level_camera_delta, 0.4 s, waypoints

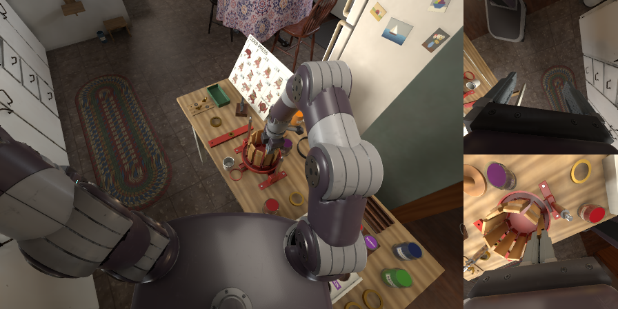R 159 737 449, 0 100 0, 21 0 -98, 7. L -437 594 199, 0 100 0, -100 0 0, 94. Base. Camera 965, 0 87 50, 100 0 0

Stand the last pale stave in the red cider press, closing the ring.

R500508500499499501493 L500500500 B500500500
